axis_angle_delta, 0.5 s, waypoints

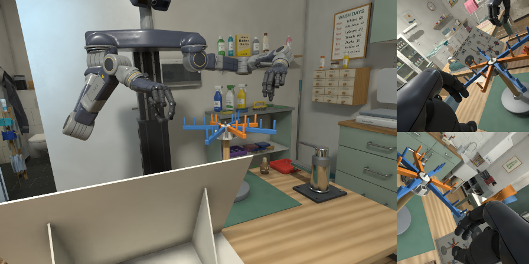R 493 -44 292, 30 11 -95, 64 71 29, 16, tips 15 31 125, 24 62 125, 7 62 125, -10 40 66, -22 39 60. L 443 376 322, 22 -27 -94, -60 72 -35, 40, tips 15 -19 125, 24 -74 125, 6 -74 125, -10 -40 66, -21 -39 59. Base. Camera 1178 -178 402, -92 32 -23, 34 94 -5

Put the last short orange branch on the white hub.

right position: -1.7 -15.6 -10.9; rotation: -0.08 0.26 -0.96 29.6; gripper: 1.6; thumb: 0.0 0.0 0.0; index: 0.0 0.0 0.0; ring: 0.0 0.0 0.0; little: 0.0 0.0 0.0
left position: 0.0 0.0 0.0; gripper: 3.9; thumb: 0.0 0.0 0.0; index: 0.0 0.0 0.0; middle: -0.1 0.0 0.1; ring: 0.0 0.0 -0.1; little: 0.0 0.0 0.0
base: 0.0 0.0 0.0
